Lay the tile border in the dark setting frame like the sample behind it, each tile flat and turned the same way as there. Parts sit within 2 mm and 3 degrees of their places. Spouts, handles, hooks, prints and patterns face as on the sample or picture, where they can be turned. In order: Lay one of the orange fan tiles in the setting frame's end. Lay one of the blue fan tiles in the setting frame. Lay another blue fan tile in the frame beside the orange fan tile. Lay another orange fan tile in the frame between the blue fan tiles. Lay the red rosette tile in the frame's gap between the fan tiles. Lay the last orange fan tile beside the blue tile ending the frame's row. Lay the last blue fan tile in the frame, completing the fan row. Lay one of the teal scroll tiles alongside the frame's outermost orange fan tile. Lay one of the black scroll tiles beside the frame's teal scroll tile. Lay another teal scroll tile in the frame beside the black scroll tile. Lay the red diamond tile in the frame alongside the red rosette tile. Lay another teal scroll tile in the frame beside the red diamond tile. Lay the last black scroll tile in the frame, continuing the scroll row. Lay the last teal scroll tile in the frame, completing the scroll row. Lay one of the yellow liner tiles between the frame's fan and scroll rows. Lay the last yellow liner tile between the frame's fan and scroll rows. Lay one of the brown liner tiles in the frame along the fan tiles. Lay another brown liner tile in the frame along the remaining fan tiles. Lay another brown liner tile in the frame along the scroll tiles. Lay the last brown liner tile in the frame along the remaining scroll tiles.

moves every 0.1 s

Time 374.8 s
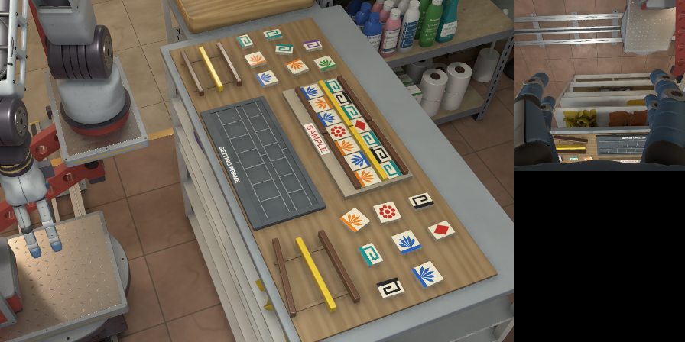C550 R403733417500600501464499593126t518426647i518574647m482574647r482426647e402626500

hold
B500496500
B500487500
B500473500
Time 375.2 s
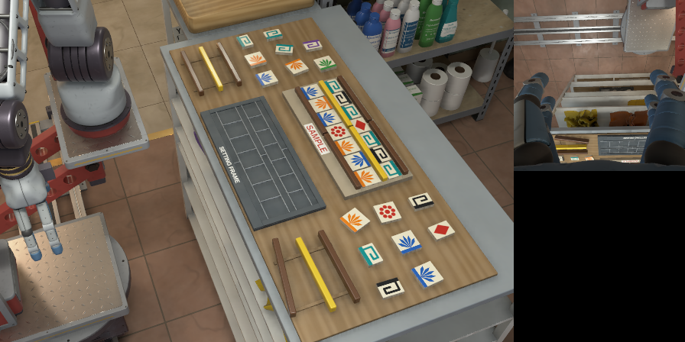C550 R404733414500600501464499593126t518426647i518574647m482574647r482426647e403626498

B500459501
B500447501
B501439501
B501434501
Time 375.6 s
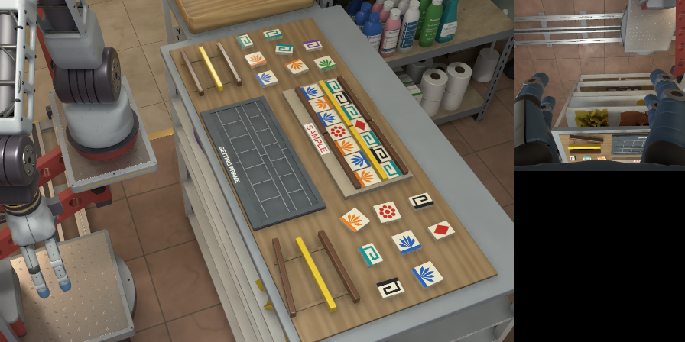C550 R412733394500600501464499593126t518426647i518574647m482574647r482426647e410626480

B500433501
B499435501
B500440501
B501448501
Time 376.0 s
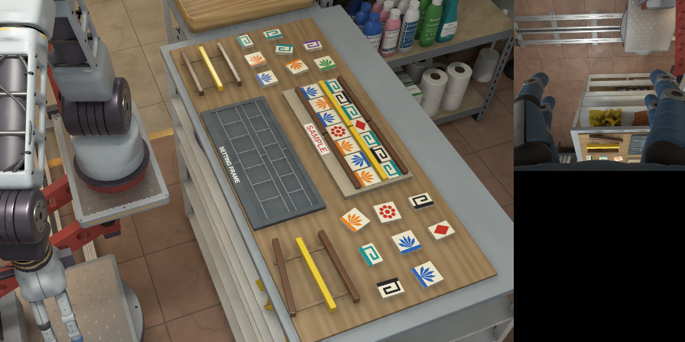C550 R421733370500600501464499593126t518426647i518574647m482574647r482426647e419626455

B500458501
B499471500
B500486500
hold
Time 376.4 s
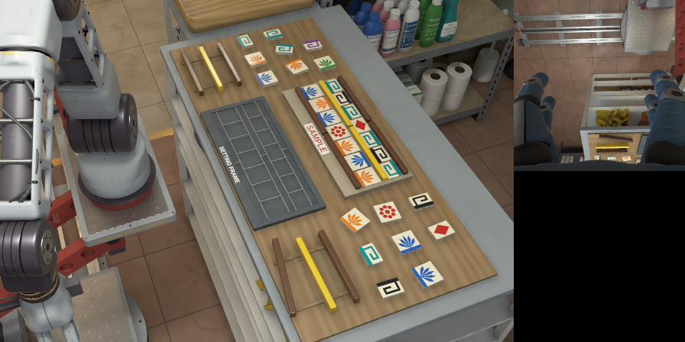C550 R425733360500600501464499593126t518426647i518574647m482574647r482426647e424626443

hold
hold
hold
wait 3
Re501503502
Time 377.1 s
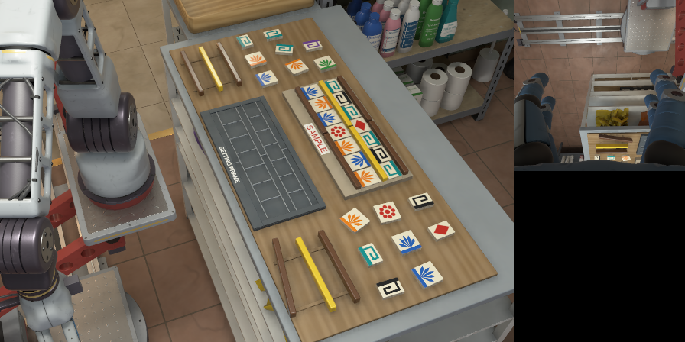C550 R425733360500600501464499593126t518426647i518574647m482574647r482426647e424626443

R500499500e502506503
R500499500e503509505
Re503510505
Re504512506
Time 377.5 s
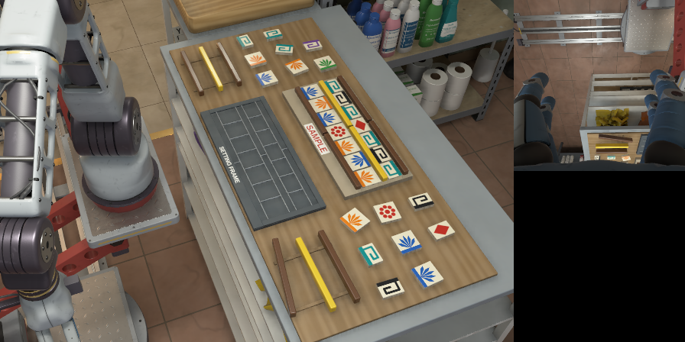C550 R425733360500600501464499593126t518426647i518574647m482574647r482426647e425629445

Re504514506
Re505516507
Re505518507
R500499500e506519507
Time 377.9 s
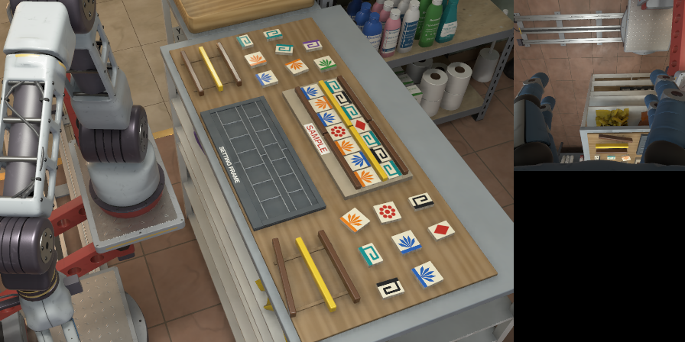C550 R425733360500600501464499593126t518426647i518574647m482574647r482426647e427635447

Re505520507
Re505520507
Re505521506
Re505521506
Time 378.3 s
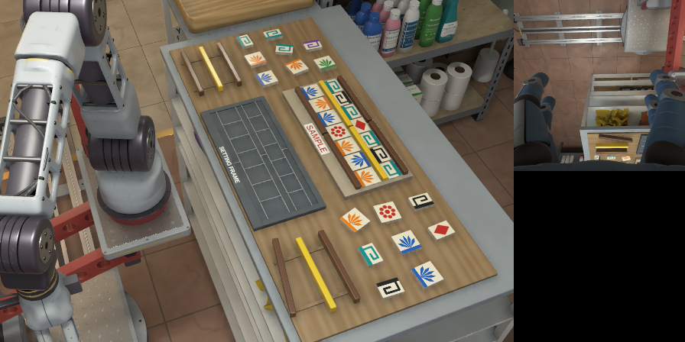C550 R425732360500600501464499593126t518426647i518574647m482574647r482426647e429644450

Re505521505
Re504521505
Re504521504
Re504521504
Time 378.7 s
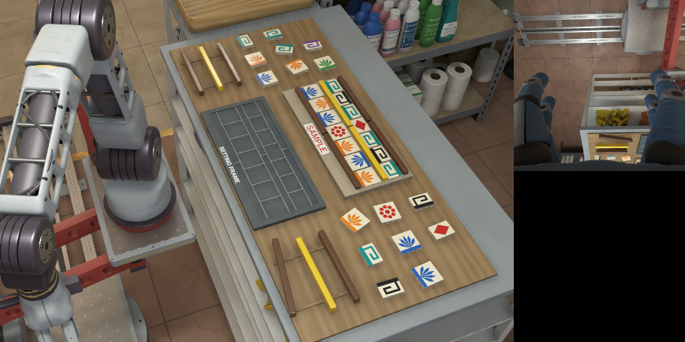C550 R425732360500600501464499593126t518426647i518574647m482574647r482426647e431652452

Re503521503
R500500500e503521503
Re503521502
Re502521502
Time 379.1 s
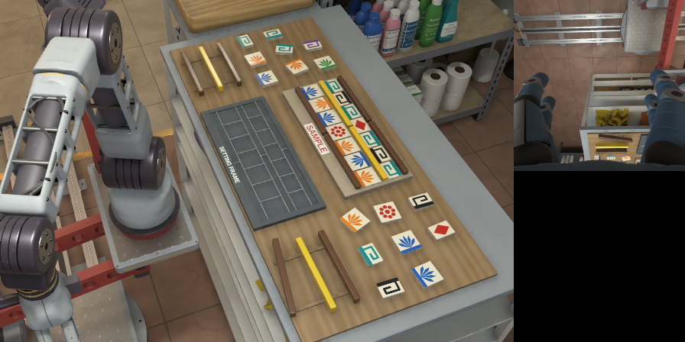C550 R425732360500600501464499593126t518426647i518574647m482574647r482426647e432661453

Re502521501
Re502520501
R500501500e501516500
Re501512500
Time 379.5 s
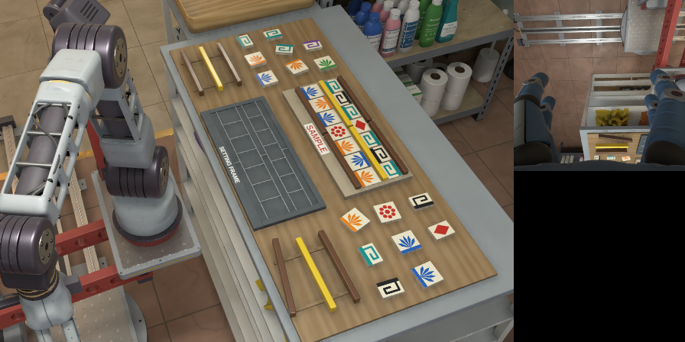C550 R425733360500600501464499593126t518426647i518574647m482574647r482426647e433669454

R500501500e500509500
Re500507500
hold
hold
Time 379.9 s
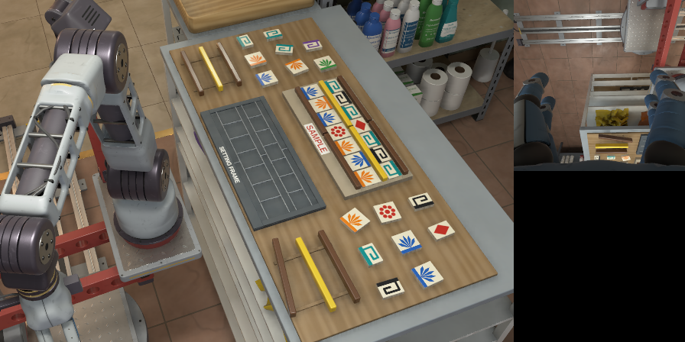C550 R425733360500600501464499593126t518426647i518574647m482574647r482426647e433672454

hold
hold
R503500502500499500500t500502500i500498500m500498500r500502500
R507500505500497500500t500505500i500495500m500495500r500505500
R518500513500493500500t500509500i500492500m500492500r500508500
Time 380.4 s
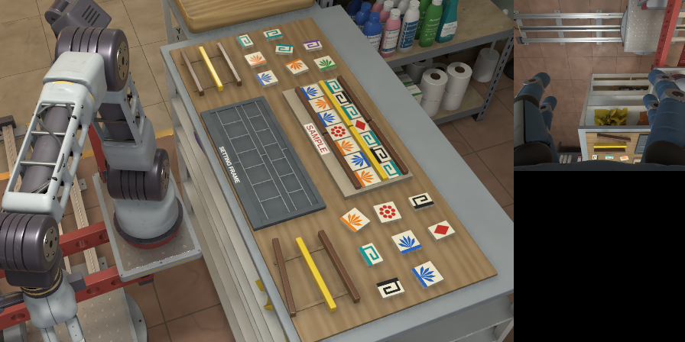C550 R427733362500600501461499592124t518430647i518570647m482570647r482430647e433671455

R530501520500488500500t500510500i500490500m500490500r500510500
R543501529500483500500t500510500i500489500m500489500r500511500
R551500535500480500500t500508500i500489500m500489500r500511500
R555500538500478500500t500506500i500489500m500489500r500511500
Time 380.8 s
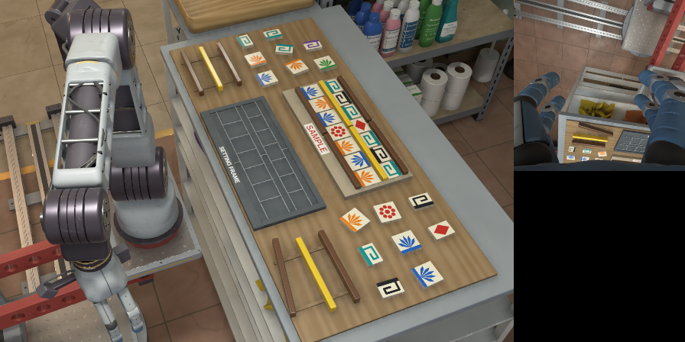C550 R445733374499600500440499580099t518442647i518557647m482557647r482443647e436669465

R555500538500478499500t500505500i500489500m500489500r500511500
R555500538501478499500t500505500i500489500m500489500r500511500
R555499538501478499500t500507500i500489500m500489500r500511500
R556500538500478499500t500508500i500489500m500489500r500511500
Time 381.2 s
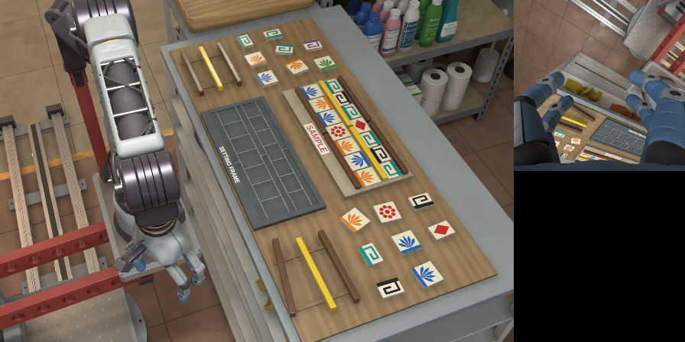C550 R467733389499600500418499558079t518449647i518544647m482544647r482456647e435669476

R556500538500477499500t500509500i500496500m500496500r500504500
R556500538500477499500t500509500i500495500m500495500r500505500
R556501538501478499500t500509500
R556502538501478499500t500498499i500495499m500495499r500505499
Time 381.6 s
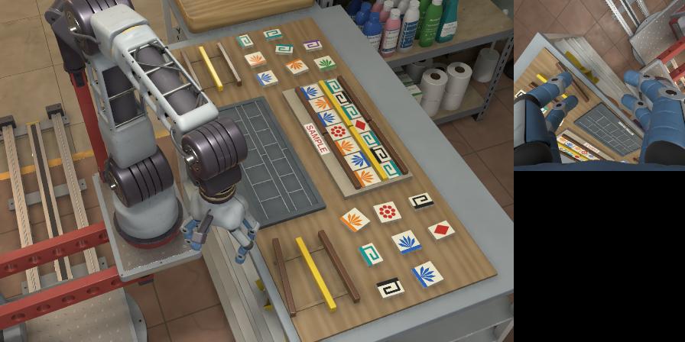C550 R490733404499600500404499530063t518460647i518539647m482539647r482461647e433669480

R557504538501478499500t500503499i500489498m500489498r500511498
R557511538500478499500t500502500i500500499m500500499r500500499
R557520538500478499500t500505500i500498500m500498500r500502500
R556527538501478499500i500505501m500505501r500495501
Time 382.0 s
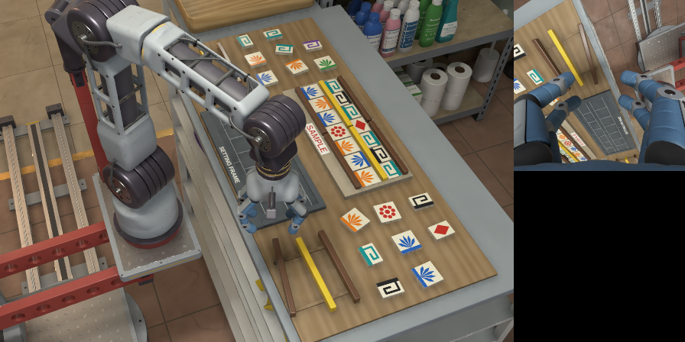C550 R512738419499600499400499499057t518461647i518535646m482535646r482465646e436669476

R556531538501478499500
R556532538501478499500
R557533538500478499500
R557533538500478499500
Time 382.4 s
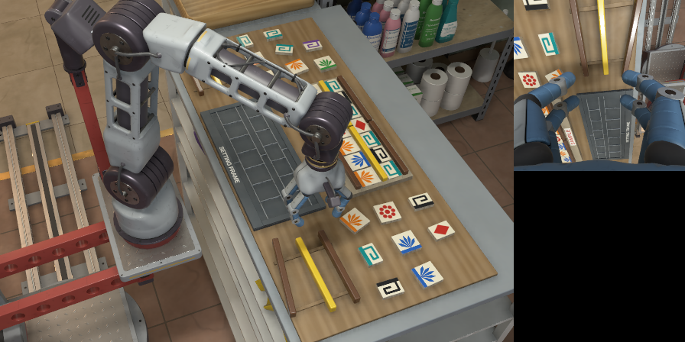C550 R535751435500600499405499468059t518462646i518537647m482537647r482463647e448670471

R557533538500478500500
R554532536501478500500
R550533533501480499500
R538531525501485499500
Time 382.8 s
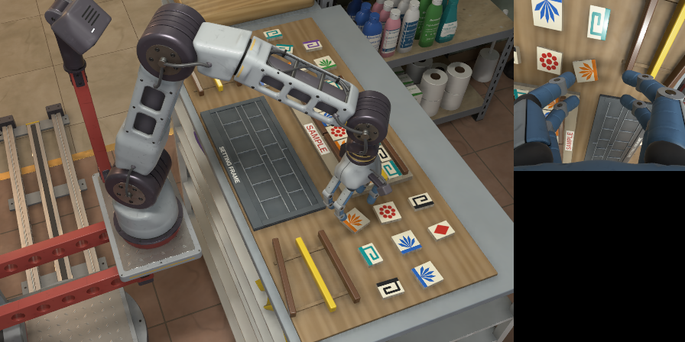C550 R556764449499600500419499442059t518462646i518537647m482537647r482463647e466674469

R527529517500490499500
R514521508500495499500
R506513503
hold
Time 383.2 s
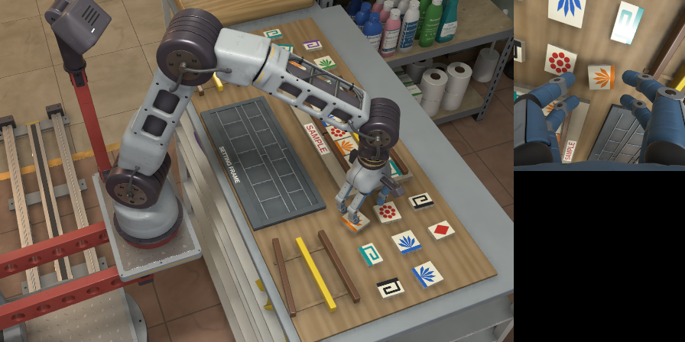C550 R561771452500600500423500437059t518462646i518537647m482537647r482463647e474677469

R500502500
hold
hold
R499503500
R498507501
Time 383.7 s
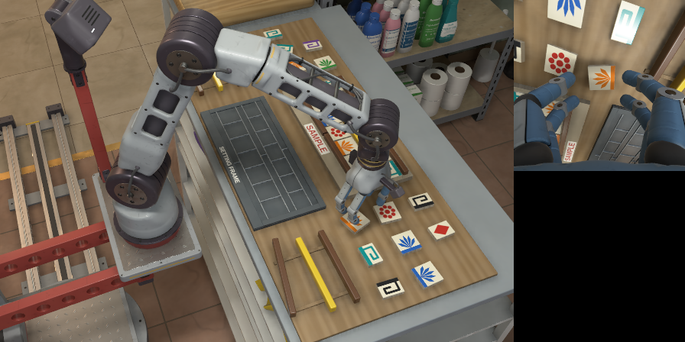C550 R561772452500600500423500437059t518462646i518537647m482537647r482463647e474677469

R497515501
R496520502
R496519502500499501500
R497513501
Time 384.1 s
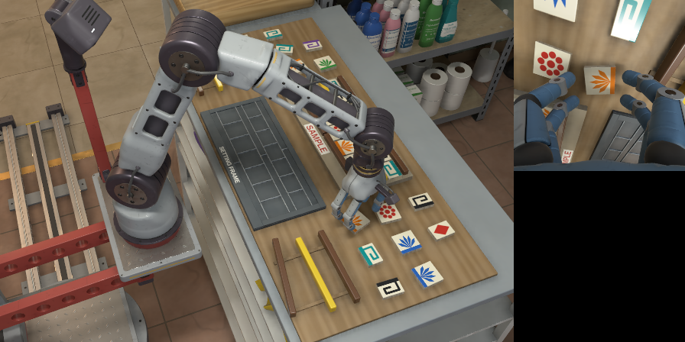C550 R559779453500600500423499436059t518462646i518537647m482537647r482463647e475677469

R499510500
R499510500
R500511500
R500511500t500502500i500498500m500498500r500502500
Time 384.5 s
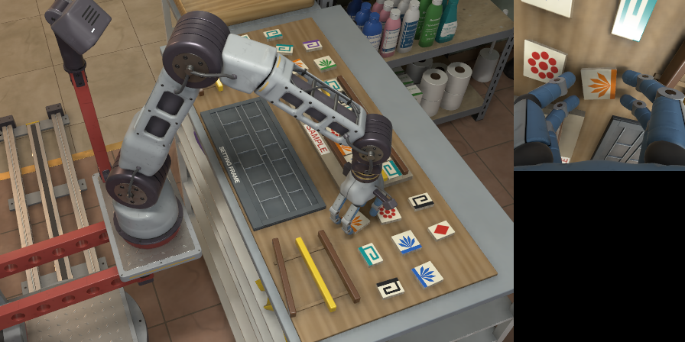C550 R559783453499600500423499436059t518462646i518537647m482537647r482463647e477678469

R500508500t500505500i500495500m500495500r500505500
R500505500
Rt500505500i500495500m500495500r500505500
Rt500505500i500495500m500495500r500505500
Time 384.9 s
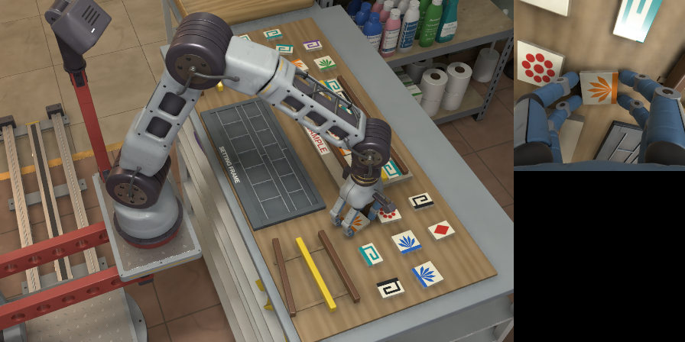C550 R559785453499600500423499436050t518467646i518533647m482533647r482467647e478678469

Rt500505500i500495500m500495500r500505500
Rt500501500i500499500m500499500r500501500
Rt500503499i500493498m500494498r500506498
Rt500507498i500488497m500488497r500511497
R500499500t500510498i500485497m500485497r500514497
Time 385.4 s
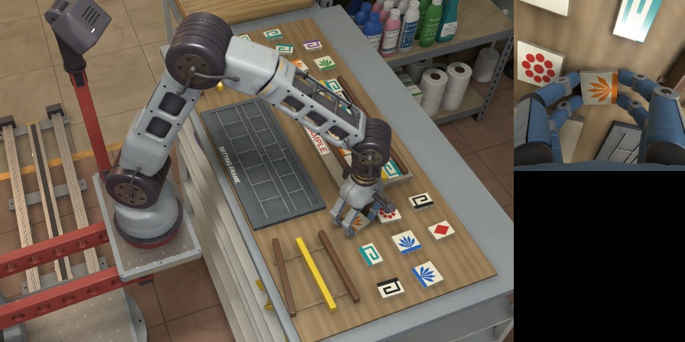C550 R559785453499600500423499436046t518469646i518531646m482531646r482469646e478678469

R500496500i500487497m500487497r500514497
R500491500
R497483501500501500500
R492476502500502500500
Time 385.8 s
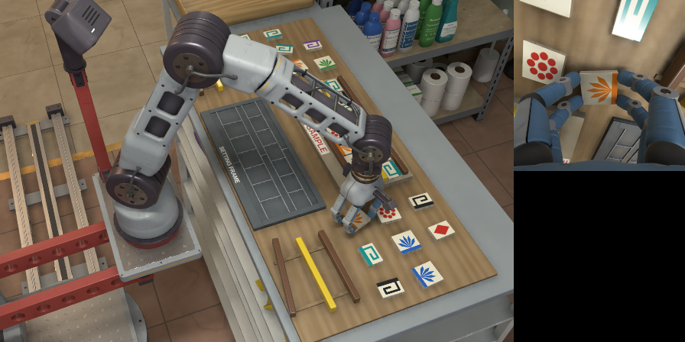C550 R559782453499600500423499436045t518469646i518530646m482530646r482469646e476677469

R479478504500504500500
R466486506500507500500
R452493508500510500500
R443497510500511501500
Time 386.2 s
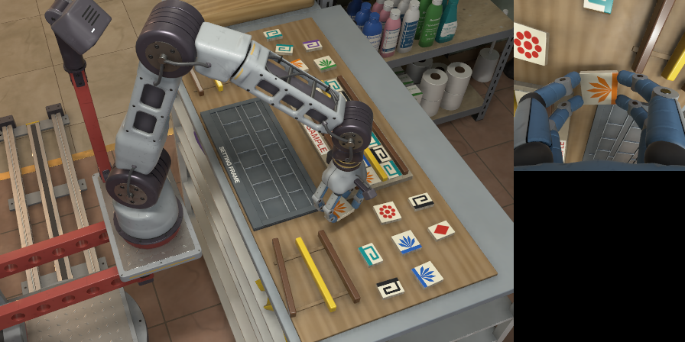C550 R546776455500600500417499444045t518469646i518530646m482530646r482469646e463673472

R438499511500512501500
R439500511500512500500
R446502510500511500500
R455505508501509501500
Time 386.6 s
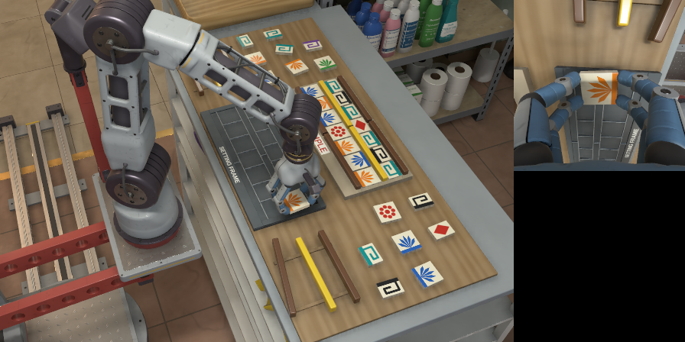C550 R522776460500600500409500458045t518469646i518530646m482530646r482469646e440669476

R470507505501506501500
R483508503
R494506502500501500500
R498504501
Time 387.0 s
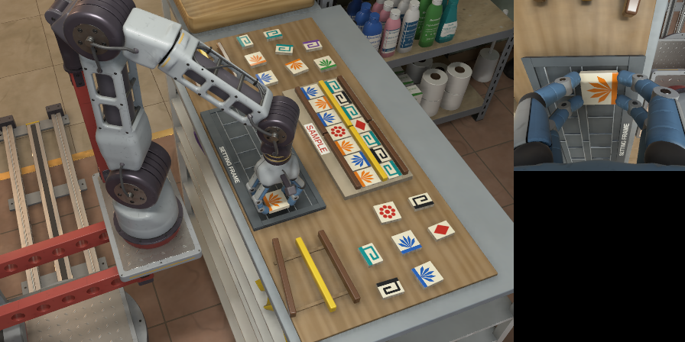C550 R513779461499600500407500463045t518469646i518530646m482530646r482469646e433669477

hold
R500501499500500501500
hold
R501500500
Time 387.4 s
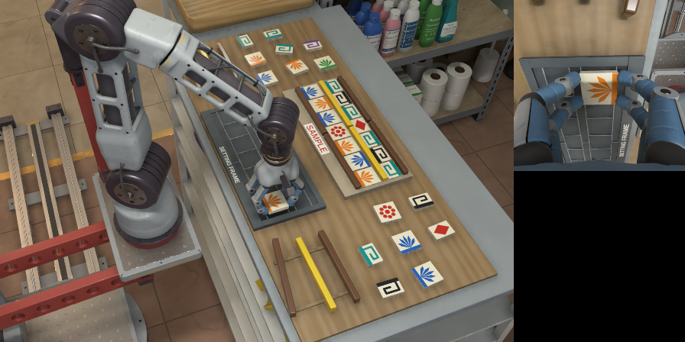C550 R513779461499600500407499464045t518469646i518530646m482530646r482469646e434669477

hold
R500503500
R499506500499501499500
R500509500
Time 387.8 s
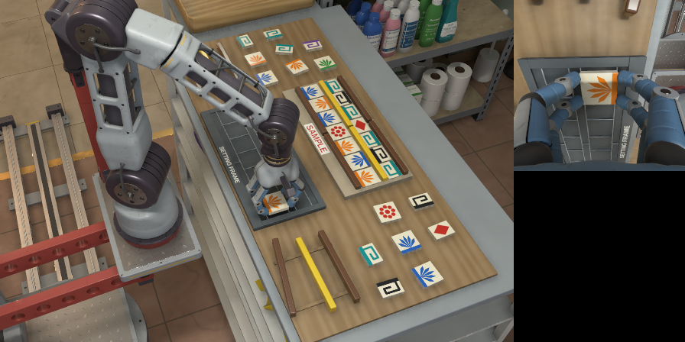C550 R513780461499600500407499464045t518469646i518530646m482530646r482469646e434669477

R500509500
R500507500
R499504500t500507498i500490498m500490498r500510498
R500502500t500502500i500497500m500497500r500504500
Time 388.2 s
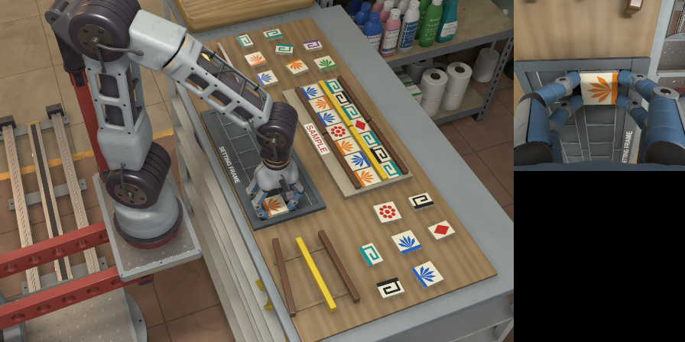C550 R513783461500600499407499464045t518469646i518530646m482530646r482469646e436669477

Rt500499500i500501500m500501500r500499500
hold
Rt500499500i500501500m500501500r500499500
Rt500499500r500499500
Rt500498500i500502500m500502500r500498500
Rt500498500
Ri500502500
hold
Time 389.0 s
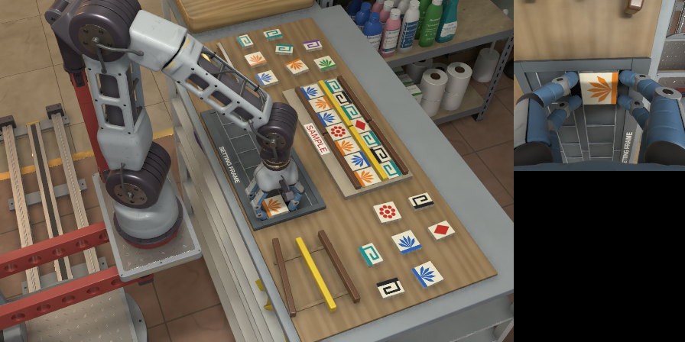C550 R513783461500600499407499464053t518465647i518534647m482534647r482466647e436669477

Ri500501500m500501500
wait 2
R500497500
R501493500
R503486499500498500500
R507481498500495500500t500498500i500502500m500502500r500498500
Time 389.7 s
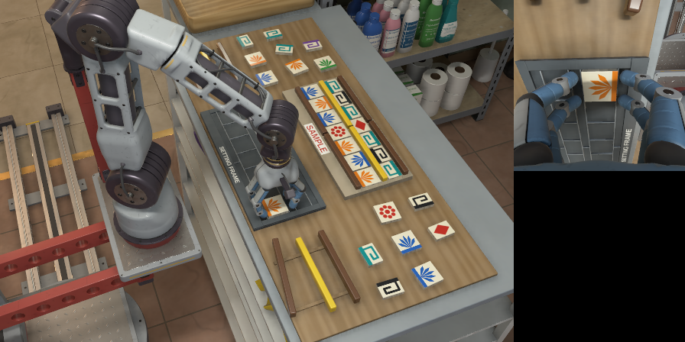C550 R513781461500600499407499464053t518465647i518534647m482534647r482466647e435669477

R519482494500488500500t500497500i500504500m500504500r500496500
R533489490500480500500t500497500
R546495485500472501500i500502500
R554498483500466500500m500501500r500499500
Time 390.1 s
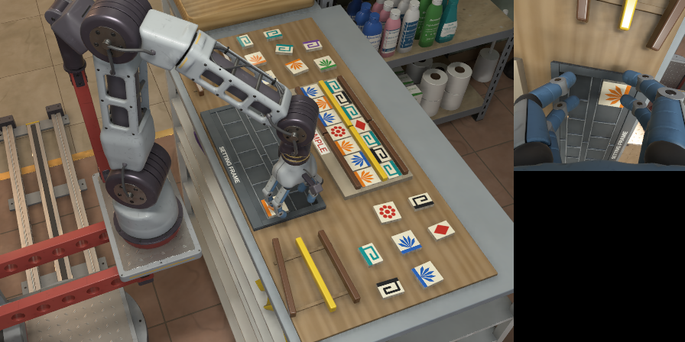C550 R525775457499600500419499441059t518462647i518538647m482538647r482462647e444669475

R559500481500463500500
R560501481500463500500
R560501481500463500500
R560500482500463499500
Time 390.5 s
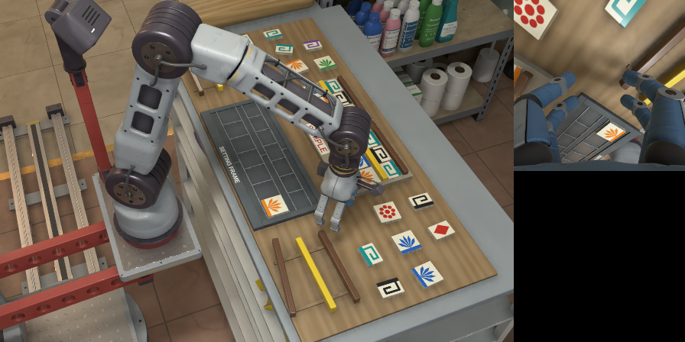C550 R549775449499600500459499409059t518462647i518538647m482538647r482462647e467674470

R560500482500463499500
R559501482500463500500
R556504482500464500500
R552507483500467499500
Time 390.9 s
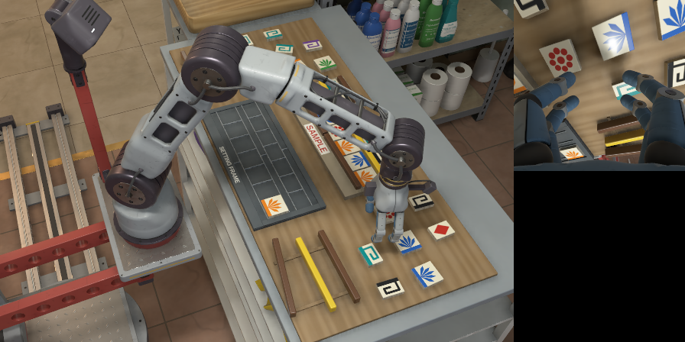C550 R573776442498600500510500401059t518462647i518538647m482538647r482462647e488684464

R540510487500475499500
R527511491499483499500
R514508496499491499500
R506505499500496499500
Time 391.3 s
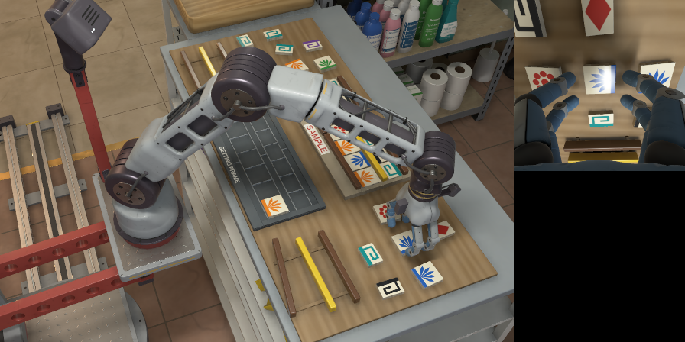C550 R586780438499600499536500407059t518462647i518538647m482538647r482462647e499691461

R501502500
hold
hold
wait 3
R499500500
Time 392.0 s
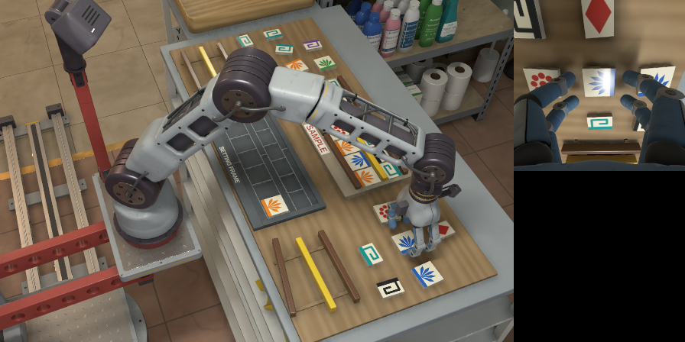C550 R586780438500600500537500407059t518462647i518538647m482538647r482462647e499691461

hold
hold
hold
R500504501
R500509500500500501500
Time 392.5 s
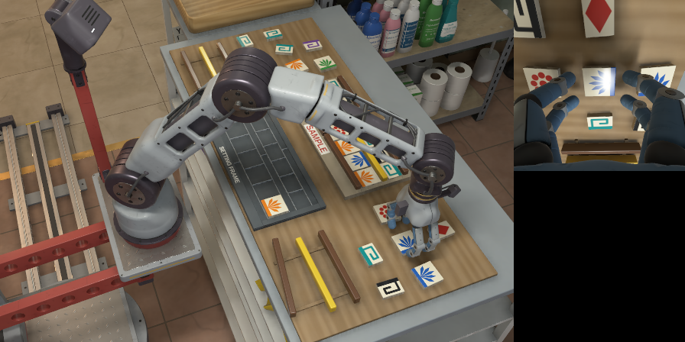C550 R586780438500600500537500407059t518462647i518538647m482538647r482462647e499691461

R500512500
R500511500t500502500i500498500m500498500r500502500
R500508500t500505500i500495500m500495500r500505500
R500505500
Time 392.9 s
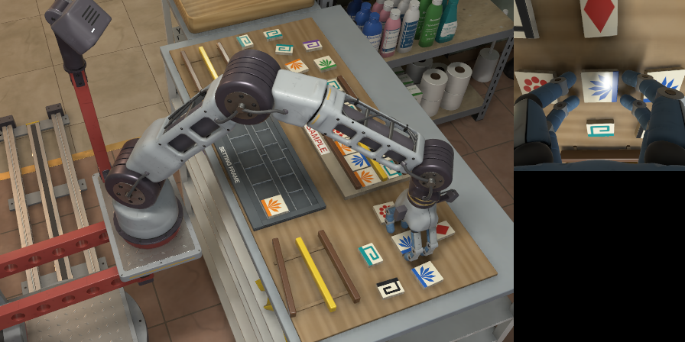C550 R586785438499600500537500407056t518464647i518536647m482537647r482463647e500693460

Rt500505500i500495500m500495500r500505500
Rt500505500i500495500m500495500r500505500
Rt500505500i500495500m500495500r500505500
Rt500501500i500499500m500495500r500505500
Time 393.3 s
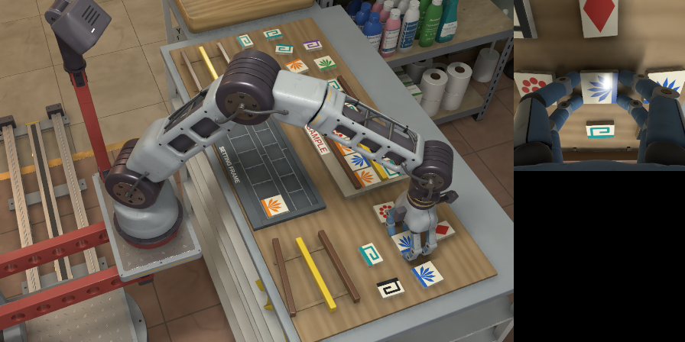C550 R586785438499600500537500407047t518469647i518532647m482532647r482469647e500693460

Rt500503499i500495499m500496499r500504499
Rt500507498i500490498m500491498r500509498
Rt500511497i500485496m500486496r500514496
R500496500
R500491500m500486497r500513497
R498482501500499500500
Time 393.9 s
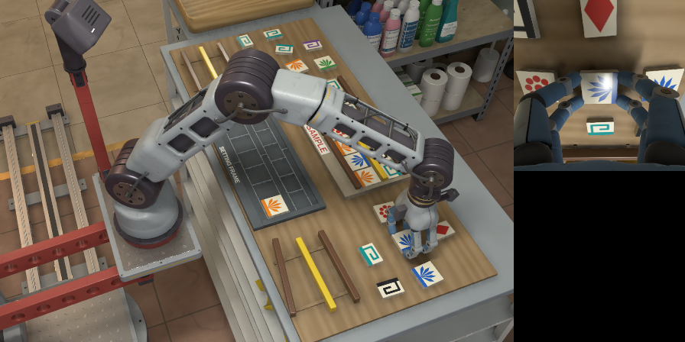C550 R586783438499600500537500407045t518470646i518531646m482531646r482470646e500692460

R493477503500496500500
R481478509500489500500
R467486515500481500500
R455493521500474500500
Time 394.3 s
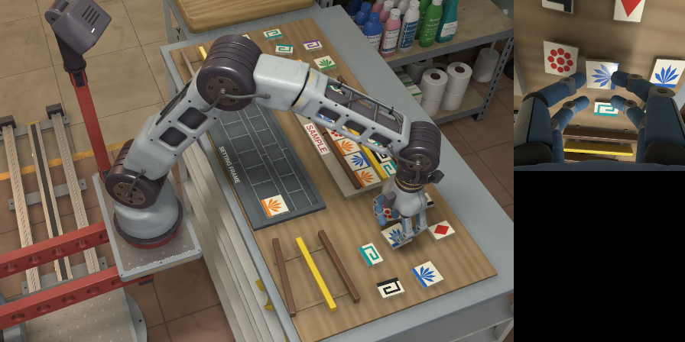C550 R576776442499600500554500416026t518478644i518520644m482520644r482479644e492686463

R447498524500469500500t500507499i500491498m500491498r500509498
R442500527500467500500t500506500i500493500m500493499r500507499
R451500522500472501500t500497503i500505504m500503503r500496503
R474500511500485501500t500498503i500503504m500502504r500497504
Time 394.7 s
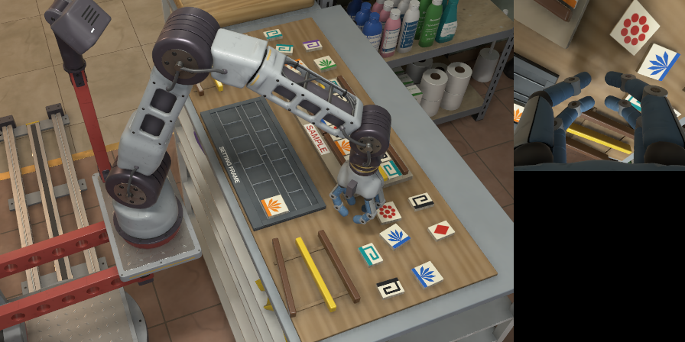C550 R556775452500600499583500444020t518481646i518517645m482516645r482483645e473676469

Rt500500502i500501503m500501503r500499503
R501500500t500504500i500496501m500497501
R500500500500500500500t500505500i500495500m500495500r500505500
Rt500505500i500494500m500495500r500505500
